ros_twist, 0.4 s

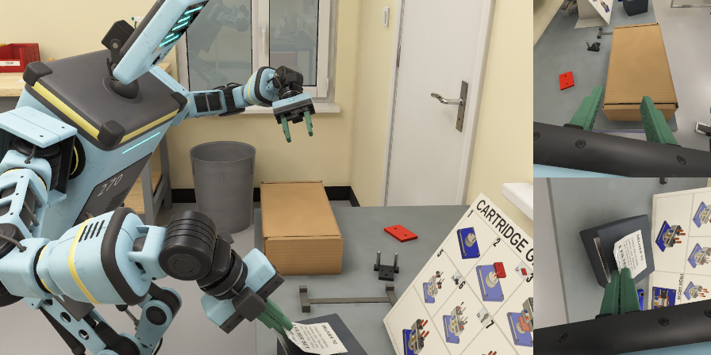R 666 -425 122, 51 38 -77, 62 45 64, 0. L 509 266 212, 37 -75 -55, -92 -24 -30, 51. Base. Camera 847 -1051 616, -29 88 -36, 95 31 0

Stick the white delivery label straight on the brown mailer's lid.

right_twist: {linear: {x: 0.009, y: 0.026, z: 0.132}, angular: {x: 0.00, y: 0.00, z: 0.00}}
right_gripper: {position: 0.000}
left_twist: {linear: {x: 0.060, y: -0.147, z: -0.050}, angular: {x: 0.05, y: 0.49, z: 0.36}}
left_gripper: {position: 0.024}
cmd_vel: {linear: {x: 0.000, y: 0.000}, angular: {z: 0.000}}
